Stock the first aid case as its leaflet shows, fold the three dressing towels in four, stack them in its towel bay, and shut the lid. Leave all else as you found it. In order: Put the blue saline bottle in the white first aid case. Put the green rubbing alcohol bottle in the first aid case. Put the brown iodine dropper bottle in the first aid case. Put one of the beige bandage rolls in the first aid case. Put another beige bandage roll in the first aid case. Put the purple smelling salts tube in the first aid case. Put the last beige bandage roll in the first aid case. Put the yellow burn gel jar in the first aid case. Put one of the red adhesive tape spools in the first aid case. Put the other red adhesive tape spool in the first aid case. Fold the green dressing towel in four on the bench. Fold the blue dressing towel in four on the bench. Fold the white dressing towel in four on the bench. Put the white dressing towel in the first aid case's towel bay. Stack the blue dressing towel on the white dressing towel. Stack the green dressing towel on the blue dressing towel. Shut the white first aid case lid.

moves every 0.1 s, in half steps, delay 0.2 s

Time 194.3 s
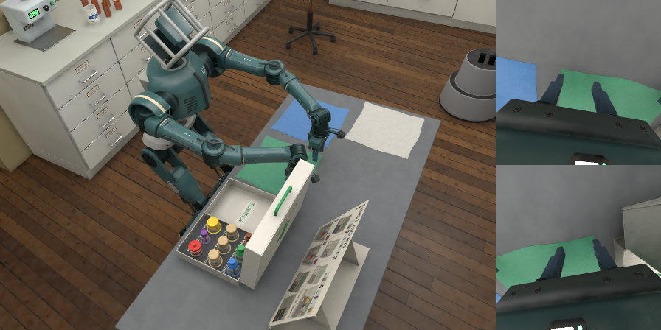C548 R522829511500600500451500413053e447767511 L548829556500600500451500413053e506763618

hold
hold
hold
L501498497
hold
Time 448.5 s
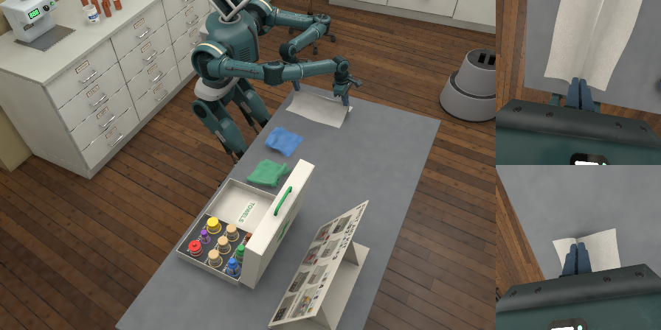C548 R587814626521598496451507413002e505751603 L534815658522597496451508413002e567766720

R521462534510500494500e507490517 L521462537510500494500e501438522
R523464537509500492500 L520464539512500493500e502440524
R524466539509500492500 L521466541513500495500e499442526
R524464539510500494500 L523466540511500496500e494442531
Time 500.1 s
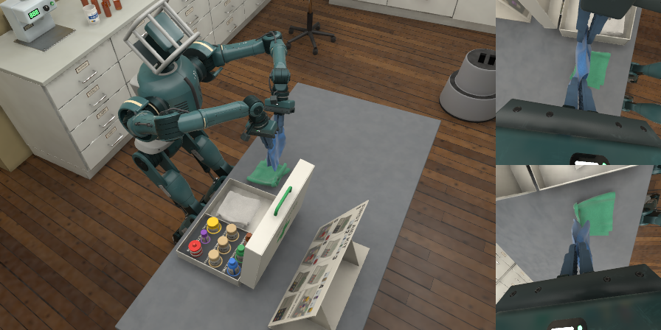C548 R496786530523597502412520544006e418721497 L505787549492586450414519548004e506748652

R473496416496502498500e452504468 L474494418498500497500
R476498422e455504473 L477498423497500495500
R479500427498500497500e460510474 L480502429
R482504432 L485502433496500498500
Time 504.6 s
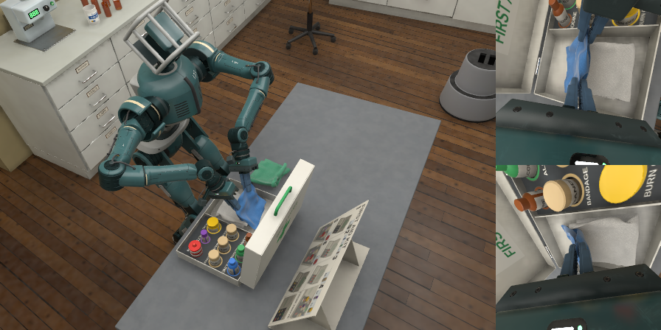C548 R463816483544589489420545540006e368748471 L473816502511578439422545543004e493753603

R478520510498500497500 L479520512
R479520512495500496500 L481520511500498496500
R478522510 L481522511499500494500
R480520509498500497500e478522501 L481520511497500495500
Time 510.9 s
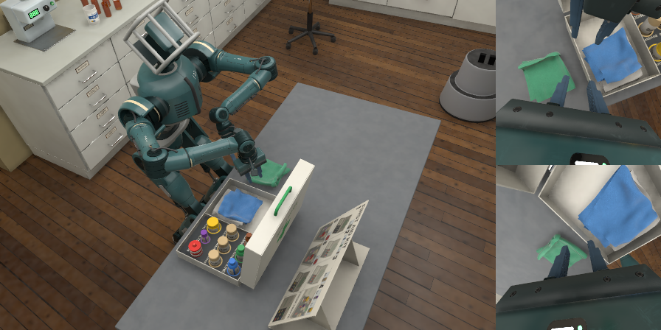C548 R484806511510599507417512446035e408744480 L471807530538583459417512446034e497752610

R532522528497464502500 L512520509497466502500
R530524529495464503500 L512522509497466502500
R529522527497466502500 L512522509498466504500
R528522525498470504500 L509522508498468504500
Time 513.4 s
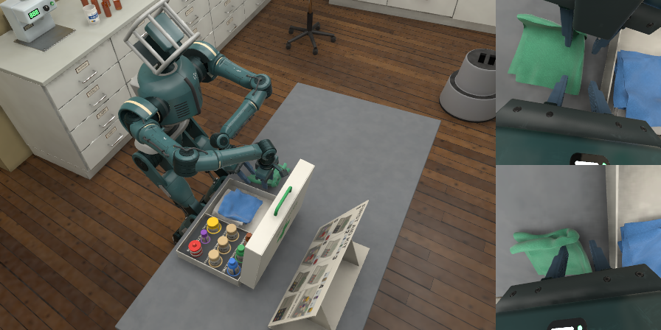C548 R493830524499600508453507412041e426758491 L476830530551584480454507412039e491767600

R500514500 L500514500
R500512500 L500512500
R498512501 L500510500
R500508500 L500508500
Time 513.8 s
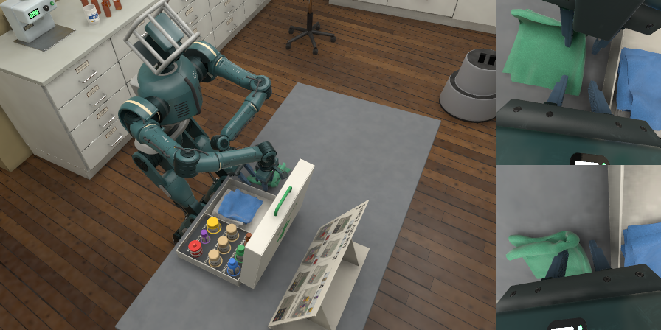C548 R493833524499600508453507412041e426759491 L477833530551584480454507412039e491768600

R500504500
hold
hold
R502504503501500502491 L502504503500500500492
R504504507501500502482 L505506509500500500483
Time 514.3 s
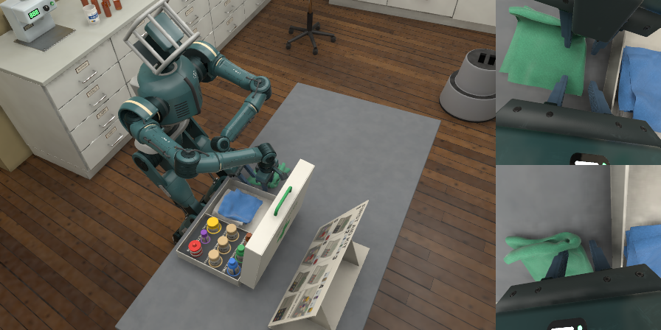C548 R493834524499600508453507412041e426760491 L477834530551583480454507412039e491769600

R506504510 L506506510
R505504509500500500484 L505506509501500502490
R504504507 L507506508501500502490
R505504509 L506506510501500502491
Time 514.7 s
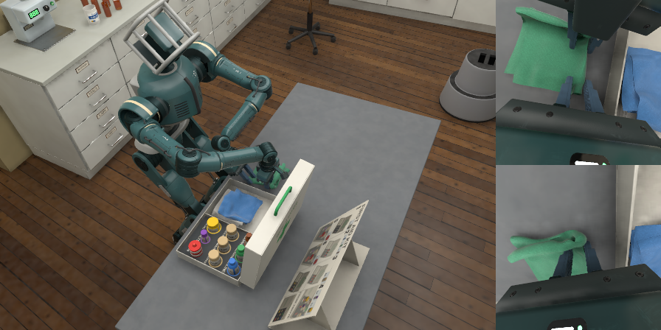C548 R494834526499600508453507412015e427760492 L477834532552583480454507412018e492768602

L506506510500500500493
L505506509500500500495
L503506505501498502495
R501502502 L502506503
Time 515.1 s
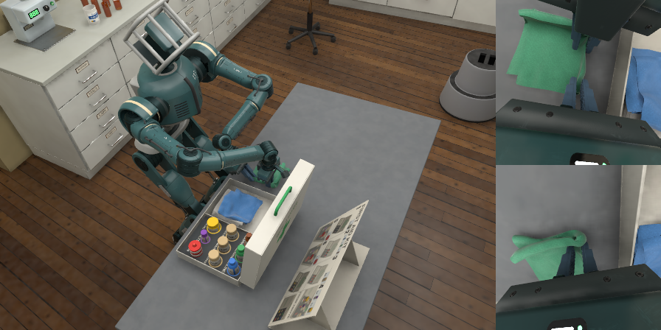C548 R494834527499600508453507412015e428760493 L478834533552583479453507412006e493768603

L503506501501500502500
R500502500
hold
hold
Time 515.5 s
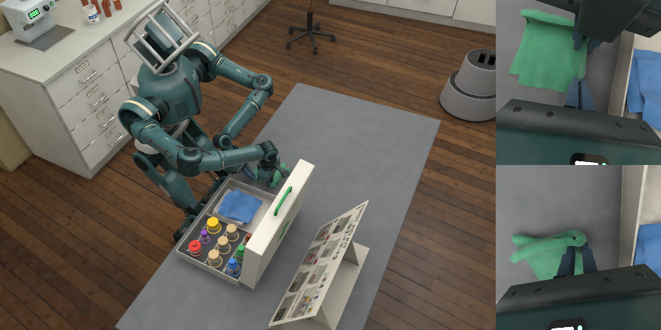C548 R494834527499600508453507412014e428760493 L479834534552583480454507412003e493768603

R502500499
R503500498
R505498497
R507498496
R510498494498500497500
R513500495497500495500
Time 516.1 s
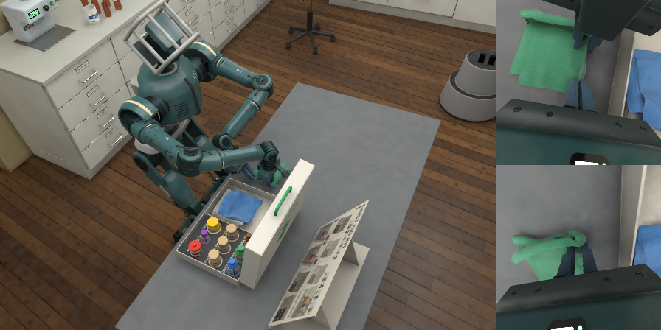C548 R495834526499600508453507412014e428760494 L479834534552583480454507412003e493768603

R513500495497500495500
R515500494497500495500
R514500492497500495500
R514500492496500493500
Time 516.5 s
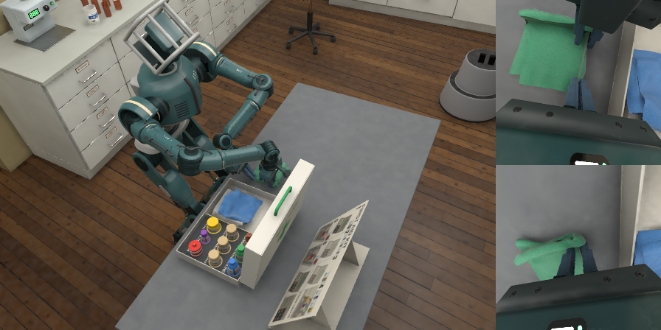C548 R497834525502600507454507412014e429760494 L479834534552583480454507412003e493768603

R514500492496502493500
R514500492497502495500
R512502493498500497500
R509502495498500497500
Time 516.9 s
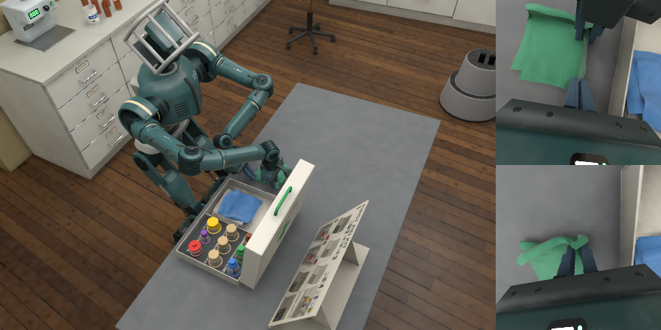C548 R500833524506600505453507412014e429759494 L479834534552583480454507412003e493768603

L497506502
R503500498
hold
hold
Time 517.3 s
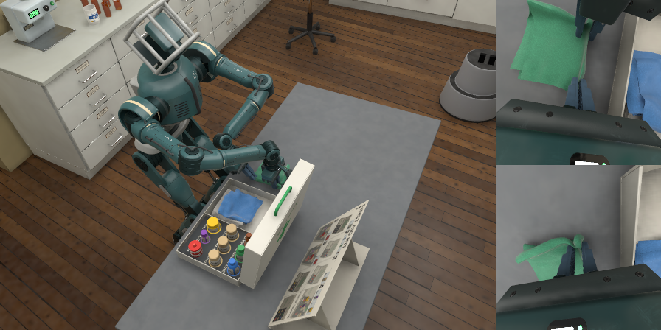C548 R501833524507600504454507412014e429760494 L479834534552583479454507412003e493768603

R505500497
hold
R507498496
R509496495
R509496495
R509496495
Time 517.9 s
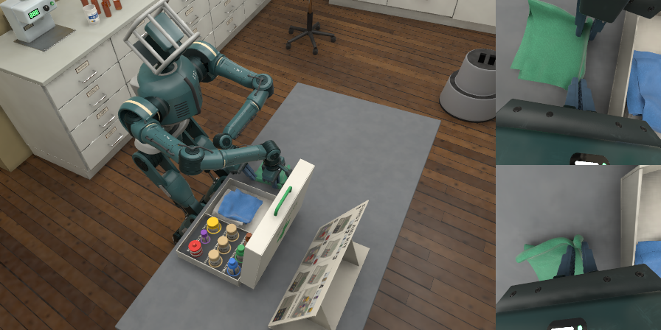C548 R502833523507600504454507412014e430760495 L479834533552583479454507412003e493768603

R507496496
R505498497
hold
hold
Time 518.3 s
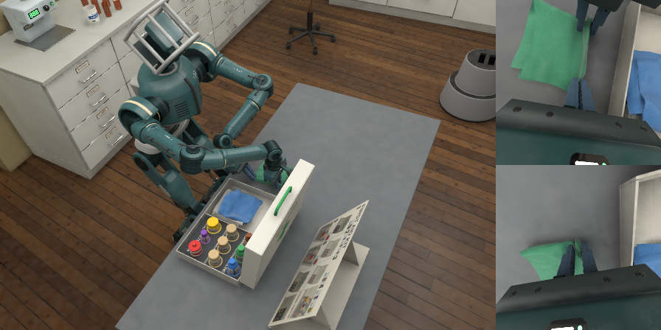C548 R503832523508600504454507412014e430759495 L479834534552583480454507412003e493768603

hold
R498502501
R498504501
R496506500
R494508501
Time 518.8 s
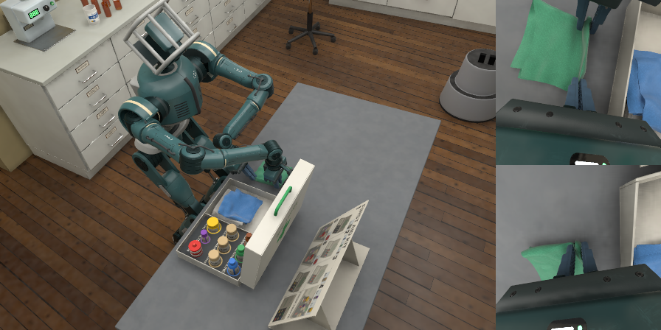C548 R503832523508600504454507412014e430759495 L479834534552583480454507412003e493768603

R494508501
R496508500
R497508502
R497508502500500500493
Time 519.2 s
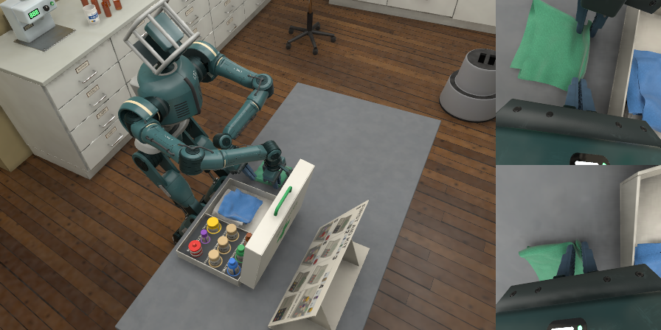C548 R502833523508600503454507412014e429760495 L479834534552583480454507412003e493768603

R499506503500500500493
R501506506501500502494
hold
R499506503
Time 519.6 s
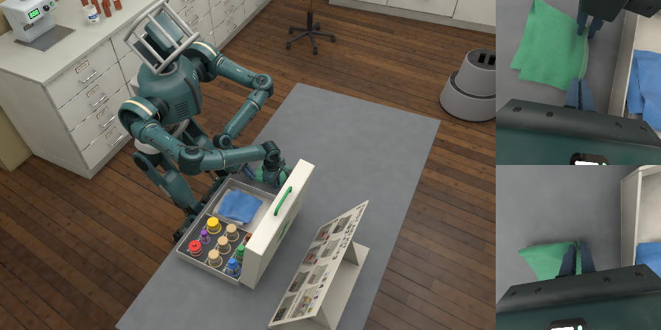C548 R502833524509600504454507412009e429760495 L479834534552583480454507412003e493768603

hold
hold
R501502502 L499502503
R501496502501498502500 L499496503501498502500
R502490503501496502500 L502488503502496503500
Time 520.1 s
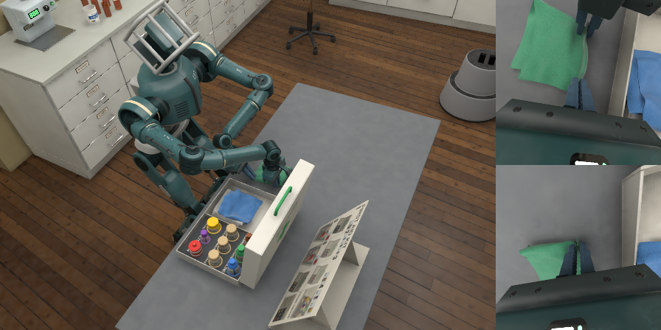C548 R502833524508600504453507412008e429760495 L479834534552583480454507412003e493768604

R502484503501496502500 L502480503
R502478503502496503500 L503476505501498502500
R505474504502496503495 L504474507501496502500
R505474504501496502500 L504474507
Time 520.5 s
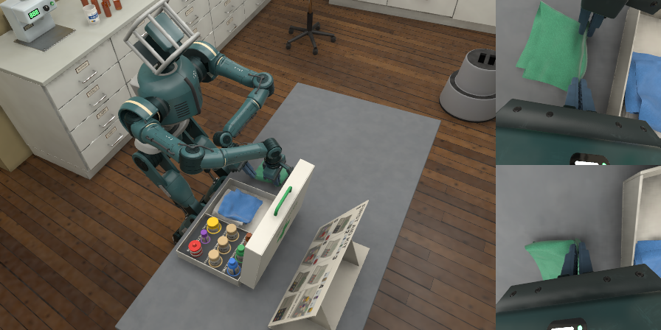C548 R502830525506600505456507411005e430758495 L479830535551584482456507411003e494766604

R504476507501496502500 L502476508501496502500
R505470509501500502500 L504470511500498500500
R507464512502504499500 L508464514502502499500
R508462514 L510462517503504498500
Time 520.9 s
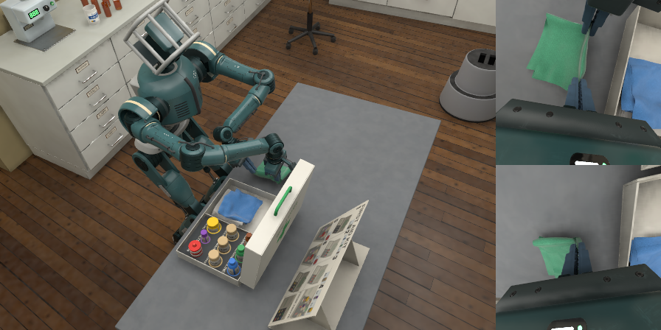C548 R503825526504600506458507410004e431757496 L480825536550585483458507410003e495764605

R508462514502502499500 L508464518502504499500
R506462515504504500500 L508464518502504499500
R506462515503504498500 L508462518503504498500
R504460511502506499500 L507460517503506498500
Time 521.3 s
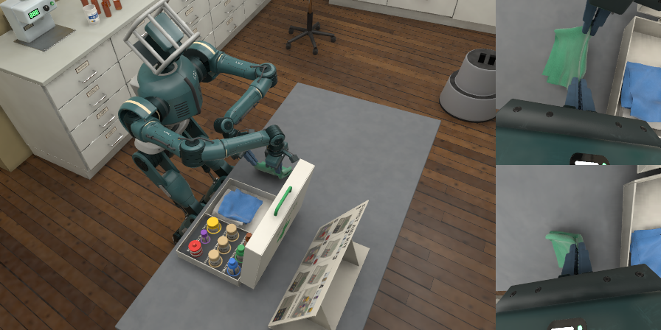C548 R505816529505600507455509411004e432753498 L482817540551584483455509411003e497759609

R502458508502508499500 L508458514502508499500
R500454504503512498500 L508454514502512499500
R498450501503516498500 L505452513503516498500
R496448498502518499500 L504450511503518498500
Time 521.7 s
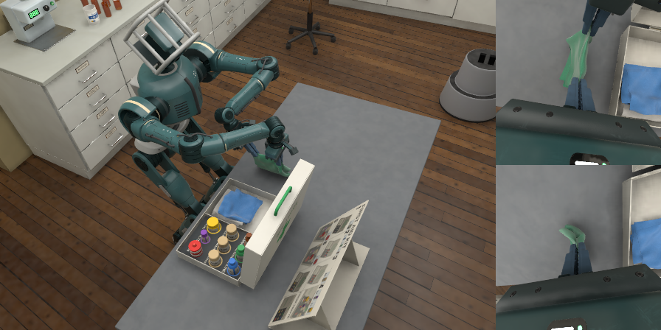C548 R506807531507599508451511414004e432749498 L483807544550584481450511414003e499754614

R495448496502518499500 L505448509502518499500
R493450492502520499500 L506448506502518499500
R490454487503522501500e484470493 L505450501503520498500e501468522
R489462481503526498500 L505462493503526498500
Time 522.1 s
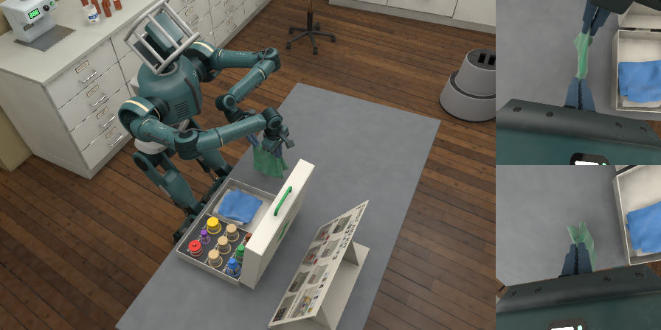C548 R504794530510599509438513423004e429742497 L485794546548584475438513423003e501746621

R485470474503530498500 L504474486501532497500
R481478467502532499500 L504480484501534497500
R479480464501534497500 L506480483502534496500
R478482462501534497500 L504480479502534496500
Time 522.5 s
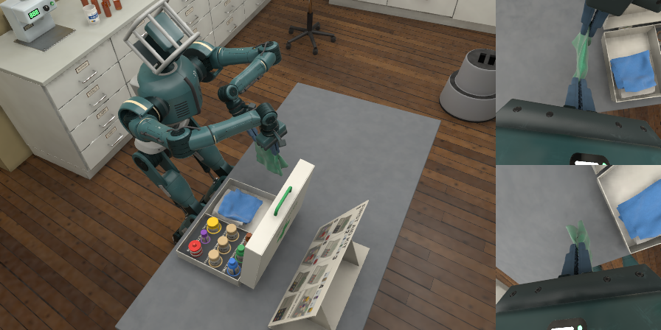C548 R501787525513599508422515439004e423737493 L486788544543584466422515439003e502743626

R480482461502534499500 L503482477501534497500
R481484463502534499500 L504484479501532497500
R481486467502530499500 L505486481502530499500
R484486472502524499500 L502488483502526499500
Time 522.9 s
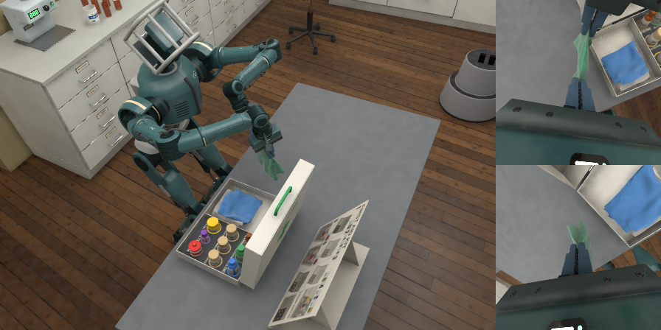C548 R497784517517598506411517458004e417735489 L486784539536583458411518458003e503743628

R488490479502518499500 L502490487501518497500
R494496490500510500500
L500498500500502500500
hold
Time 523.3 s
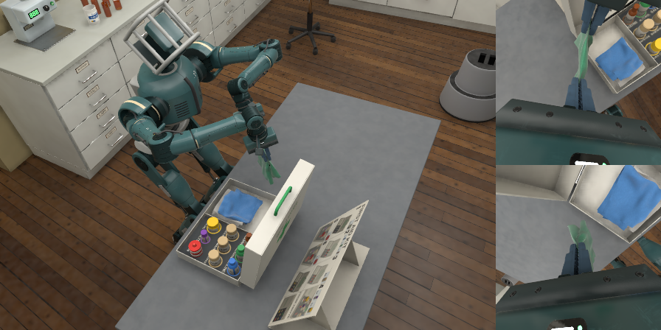C548 R494781512519598504405519474004e412734486 L487781536530583453405520474003e503743629

hold
hold
hold
hold
hold
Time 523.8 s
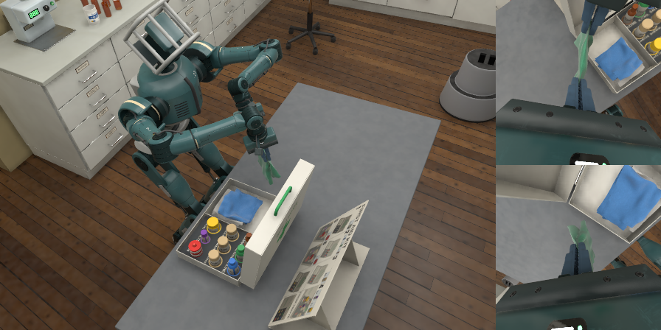C548 R494781512518598504405519474004e412733486 L487781536530583453405519474003e503743629

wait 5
R495500487501508497500 L500500488500508500500
R489500472501516497500 L501502474499516498500
R482502457501524497500 L502502460501524497500
R477504448499530498500 L503502450501530497500
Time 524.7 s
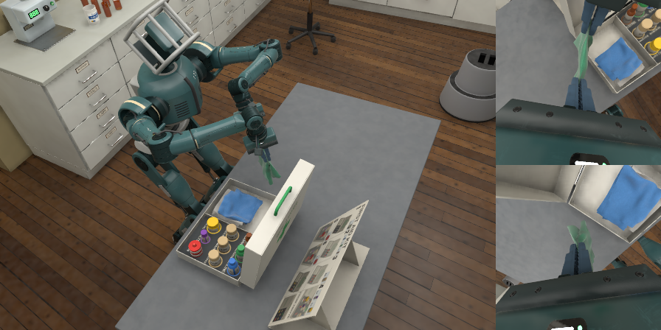C548 R493781510520598503404520478004e410734485 L487781535528583452404519478003e503744628

R475504445501532497500 L503504445501532497500
R473502441501534497500 L504504442500534496500
R472504440500534496500e462496485 L503504441500534496500
R475506440500534496500 L504504442500534496500
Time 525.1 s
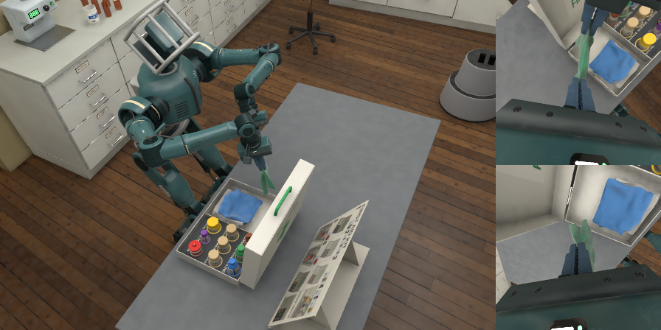C548 R488782498522598499402522500004e402734480 L488782523518583447402522500003e502747622

R478508446498532497500 L505506444497532495500
R481510451498528497500 L504510447497528495500
R483512454498526497500 L505512449497526495500
R483512454498526497500 L505512449497526495500
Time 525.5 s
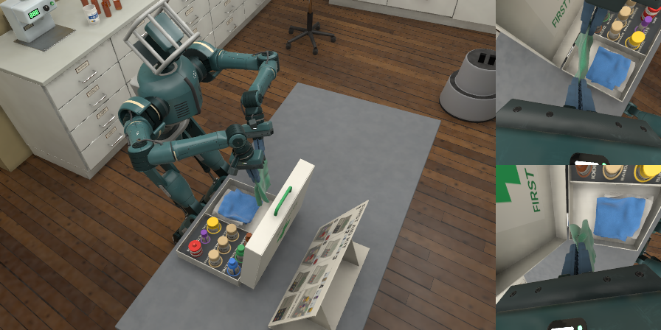C548 R483783486524597492406525524004e394735478 L489784511508582443406525524003e499751613

R485512458497524495500 L506514450499524494500
R486512460497522495500 L506512455499522494500
R488510467500518496500 L504510463498518497500
R492508477501514497500 L503508473499512498500
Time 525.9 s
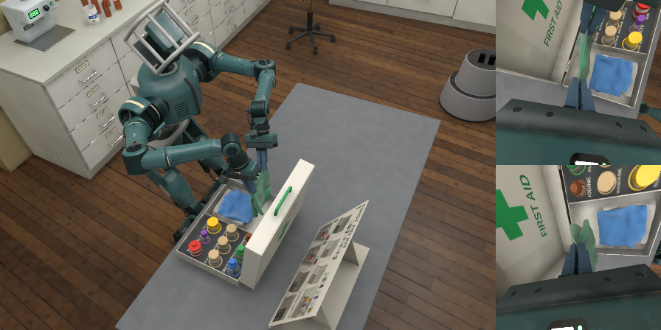C548 R480786476526596486413529540004e390737476 L490786499500581442413529541003e494754604

R496504489 L501502486499508498500
L501500497
R500500500
hold
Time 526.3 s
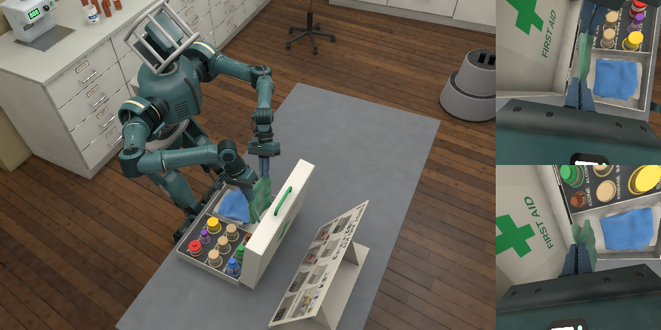C548 R478787472526595484417531547004e388737475 L491788494496581442418531548003e491755601

hold
hold
hold
hold
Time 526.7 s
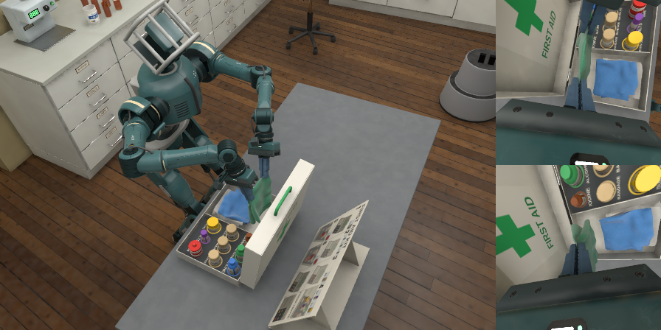C548 R478787472526595484417531547004e388737475 L491788494496581441418531548003e491755601

hold
hold
R500506500499502498500 L501506502499500498500
R501514502 L501516502
R501524502498500497500 L502526503498500497500
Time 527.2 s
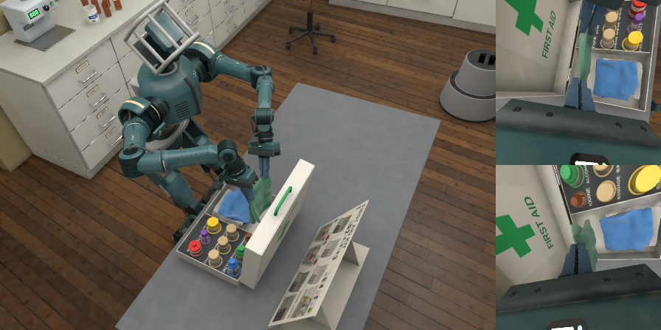C548 R478788472527595484418531548004e388738475 L491788494497581441418531548003e492755601

R499530503497500495500 L503532505497500495500
R500532504497500495500 L500534504497500495500
R500530504495500496500 L499534505499500494500
R496528505 L497530506
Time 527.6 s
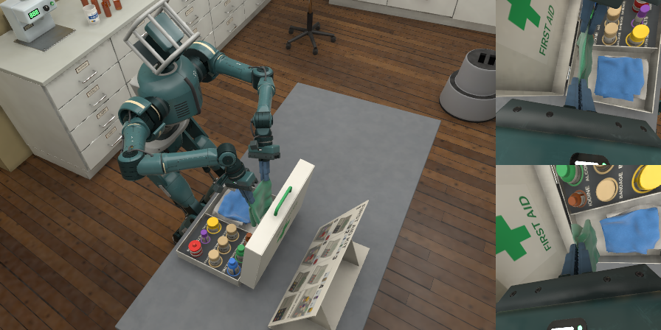C548 R478793473529594482419534547004e387739474 L491794495499580440419534547003e493758603

R491524505498500497500 L494526506499500498500
R488522507500502496500e482500497 L488522507498500497500
R483520510498502497500e479502496 L481520511497500495500
R477516513497500495500e474508494 L477518513497500495500
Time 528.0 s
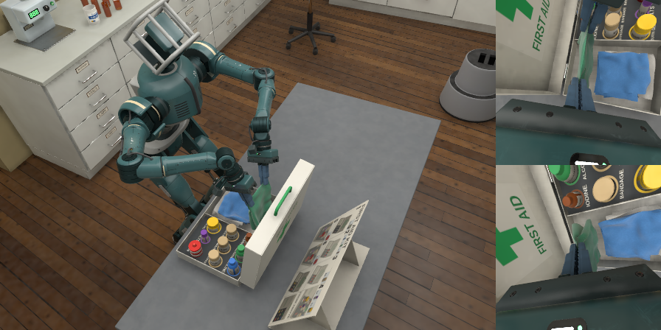C548 R477799474532593481419537546004e386742474 L490800496501579439420537547003e494761605

R472518516497500495500 L474518515497500495500
R471516514496500493500 L472516516497500495500
R471516514497500495500 L472516516497500495500
R474518515497500495500 L474518515499500494500
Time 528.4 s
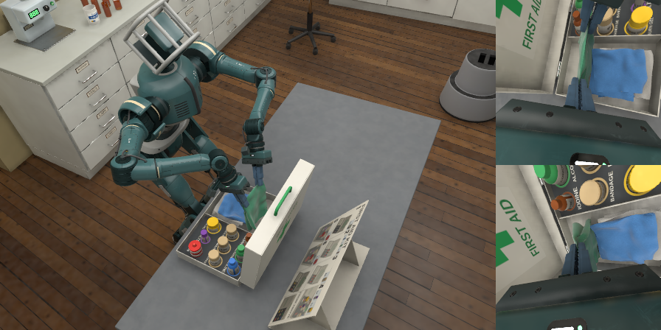C548 R472803477535591478421541546004e380743472 L484804499504577437421541546003e496762608

R477518513 L477518513499500494500
R478520510498500497500 L479520512498500497500
R478520510497502495500 L479520512498500497500
R479520512497502495500 L479520512498500497500
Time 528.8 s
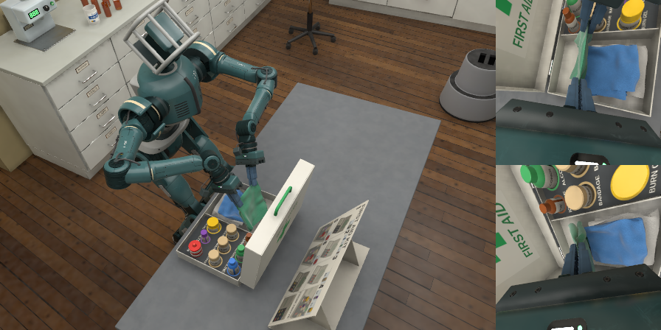C548 R467807480539589477423545545004e374746472 L479808502507576435423546545003e497763609

R481520511498500497500 L482520513498500497500
R481520511498500497500 L482520513497500495500
R479520512497500495500 L481520511497500495500e499504498
R478520510497500495500 L481520511498500497500
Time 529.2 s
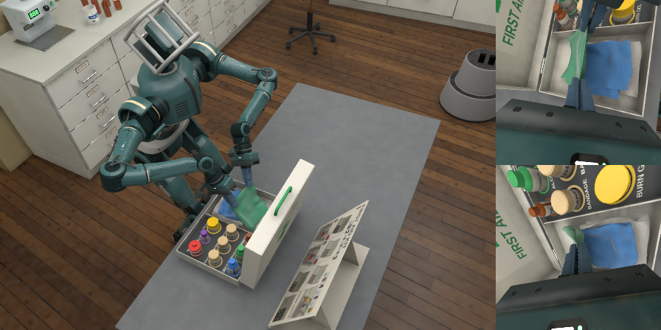C548 R461812483542587475425549544004e369749471 L474813505510574434425549544003e498766611

R478520510498500497500 L479520512498500497500
R480520509498500497500 L479520512499500494500
R480520509497500495500 L481520511499500494500
R480520509497502495500 L481520511498500497500
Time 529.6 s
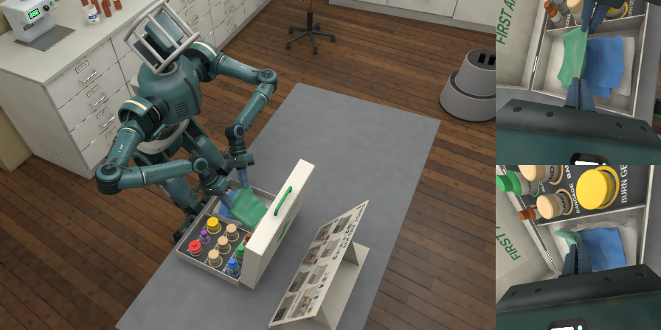C548 R457817485545585474426552543004e364752471 L469818508512573432426552543003e497768611

R482518508496502498500 L483518510498500497500
R483516507496500498500 L485516511498500497500
R486514508497500495500 L486514508498500497500
R486512508 L486512508497498495500
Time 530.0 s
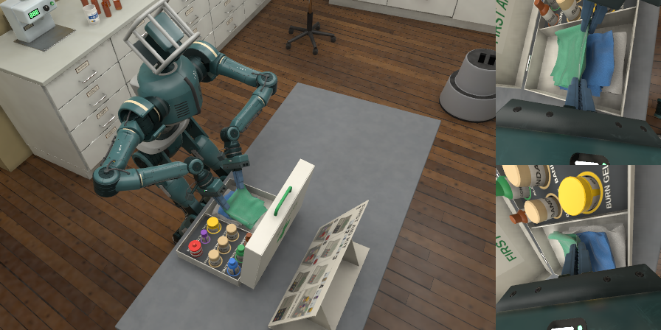C548 R453821487547583472428555542004e361755471 L465822510514571431428555542003e497772611

R485512506498500497500e482518501 L486512508497500495500
R487510505498500497500e483520503 L488512507
R487510505498500497500 L489512509501500497500
R489508504 L489510509
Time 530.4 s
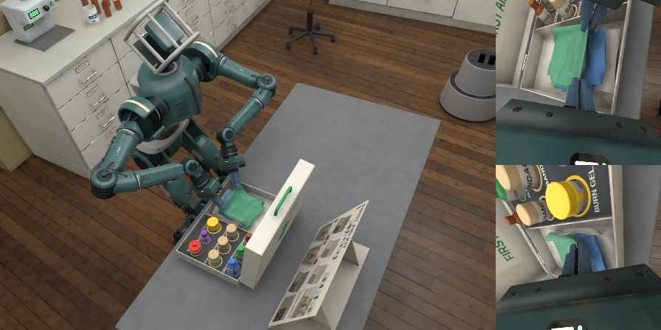C548 R450823489550582471430558541004e358758472 L462824512516569430430558541003e496774611

R490506506 L490506506
R490506503 L493504504
R492506502 L495504503
hold
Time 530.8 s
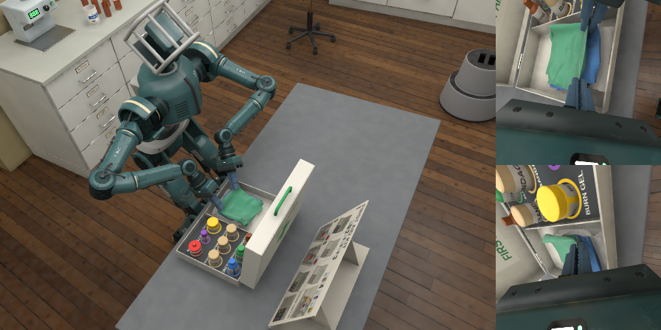C548 R448825490551581470430559541004e356759472 L460826513517569430430559541003e496776610

L499500503
hold
hold
L502500499500498500503
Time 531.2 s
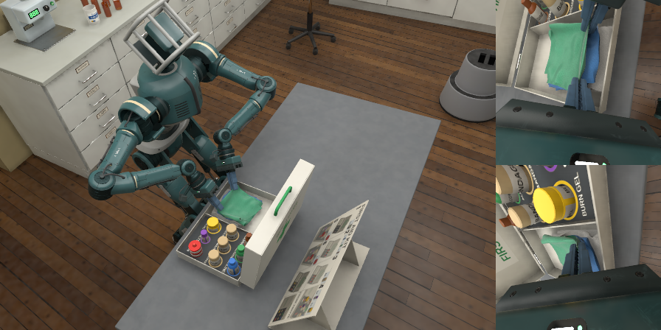C548 R447825491551581471430559541004e355759472 L459826513517569430430558541003e496776610

hold
R502498499498500501510 L501498502500500500506
R503496498500500500506 L503498501
R503496498500500500508 L502498499500500500506
L502498496
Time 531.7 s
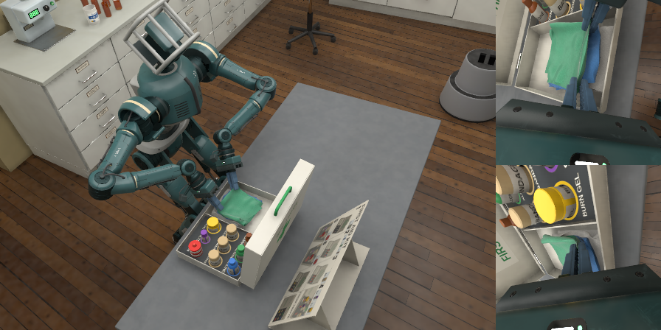C548 R447825491550581470430559541010e356759472 L460826513517569430430558541009e496776610

R502498499500500500506 L502496496500500500503
hold
R502500499
R502500499
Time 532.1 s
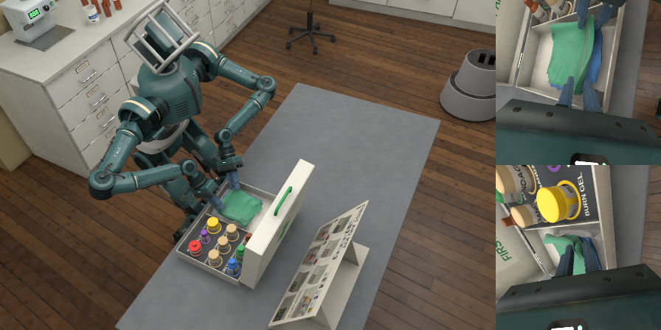C548 R448824490550581470430559541019e356759472 L460826513517569430430558541018e496776610

hold
hold
R497496502 L499496503
R493490504 L498492508
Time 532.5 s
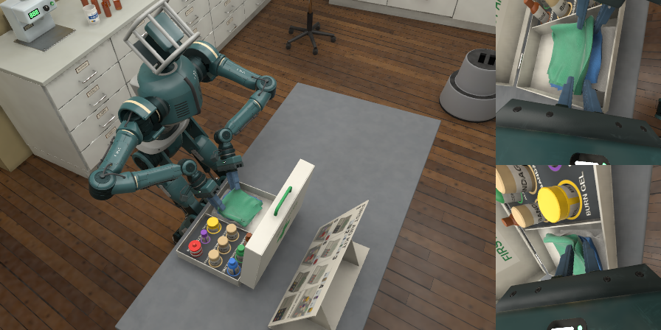C548 R448824490550581470430559541019e356759472 L460826513517569430430558541018e496776610

R491486505 L498486513
R491482508 L496484514
R487478510 L494482517
R484476509501500502500 L493480520501500502500
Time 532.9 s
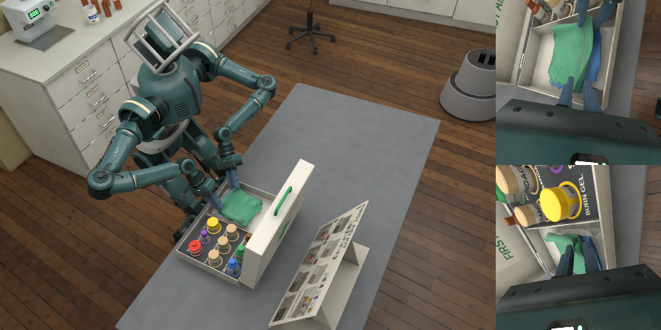C548 R447823491550581470430559541019e354759473 L460824514517569430430559541018e496775611

R484472509503500505500 L493476520503500505500
R490468506504500507504 L498472524505500509504
R497464499505500509500 L512466533507500512500e522466534
R506460494506500510505 L523462540508502514507
